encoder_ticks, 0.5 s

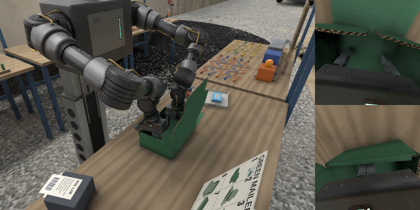R joints 78 11 -114 106 -69 -34 99, 452 -94 837, 26 -1 -96, -96 6 -26, 0. L joints 77 8 -112 90 -64 -13 77, 460 70 815, 0 -3 -100, 100 -6 0, 83. Torso joints 813. Base. Camera 784 -698 1483, -42 73 -54, 86 50 2
2934,2169,749,3253,1259,1664,3170,0,2920,2144,771,3069,1317,1903,2928,83,813,0,0,2048

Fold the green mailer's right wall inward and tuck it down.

2937,2166,744,3243,1256,1674,3143,5,2913,2144,767,3058,1324,1901,2918,84,813,0,0,2048
